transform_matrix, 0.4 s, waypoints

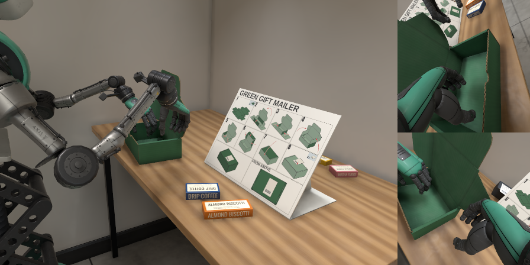R 535 -158 926, -10 23 -97, 90 43 1, 40, tips 15 19 124, 21 74 125, 4 74 125, -13 75 122, -27 77 109. L 533 78 850, 14 6 -99, -47 88 -1, 60, tips 15 -9 124, 21 -84 126, 4 -84 125, -12 -84 121, -28 -87 109. Base. Camera 82 -1082 1265, 50 80 -32, 85 -53 1
right matrix: -0.414 0.905 -0.100 0.535 0.875 0.426 0.232 -0.158 0.252 0.008 -0.968 0.926; gripper: 0.040; thumb: 0.015 0.019 0.124; index: 0.021 0.074 0.125; middle: 0.004 0.074 0.125; ring: -0.013 0.075 0.122; little: -0.027 0.077 0.109
left matrix: -0.874 -0.466 0.138 0.533 -0.462 0.885 0.060 0.078 -0.150 -0.011 -0.989 0.850; gripper: 0.060; thumb: 0.015 -0.009 0.124; index: 0.021 -0.084 0.126; middle: 0.004 -0.084 0.125; ring: -0.012 -0.084 0.121; little: -0.028 -0.087 0.109
base: 0.000 0.000 0.000

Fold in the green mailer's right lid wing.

right matrix: 0.048 0.999 0.013 0.589 0.925 -0.050 0.378 -0.181 0.378 -0.006 -0.926 0.921; thumb: 0.014 0.019 0.124; middle: 0.004 0.075 0.125
left matrix: -0.874 -0.466 0.140 0.533 -0.462 0.885 0.060 0.079 -0.152 -0.013 -0.988 0.805; ring: -0.012 -0.085 0.122; little: -0.027 -0.087 0.109
